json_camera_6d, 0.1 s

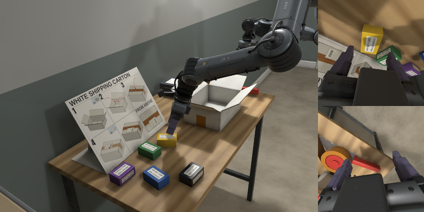R 505 -255 1582, 5 90 44, 98 -13 14, 94. L 50 80 1118, -29 84 45, -11 44 -89, 76. Camera 659, -5 -90 -44
{"right": {"position": [0.505, -0.255, 1.582], "rotation": [-0.184, -0.426, 0.886, 0.981, -0.129, 0.142], "gripper": 0.094}, "left": {"position": [0.050, 0.080, 1.118], "rotation": [0.949, 0.314, 0.034, -0.112, 0.436, -0.893], "gripper": 0.076}}

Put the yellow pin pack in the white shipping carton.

{"right": {"position": [0.505, -0.255, 1.582], "rotation": [-0.184, -0.426, 0.886, 0.981, -0.129, 0.142], "gripper": 0.094}, "left": {"position": [0.050, 0.081, 1.119], "rotation": [0.949, 0.313, 0.037, -0.110, 0.437, -0.893], "gripper": 0.076}}
